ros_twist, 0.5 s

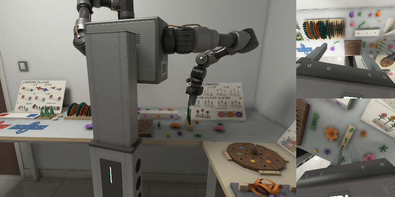R 375 -285 167, 12 17 -98, 81 -58 0, 26. L 471 228 543, 0 0 -100, 0 -100 0, 110. Base. Camera -741 -369 474, 92 32 -24, 32 -95 -1

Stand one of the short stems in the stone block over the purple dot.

right_twist: {linear: {x: 0.008, y: 0.008, z: -0.060}, angular: {x: 0.00, y: 0.00, z: 0.00}}
right_gripper: {position: 0.026}
left_twist: {linear: {x: 0.000, y: 0.000, z: 0.000}, angular: {x: 0.00, y: 0.00, z: 0.00}}
left_gripper: {position: 0.110}
cmd_vel: {linear: {x: 0.000, y: 0.000}, angular: {z: 0.000}}
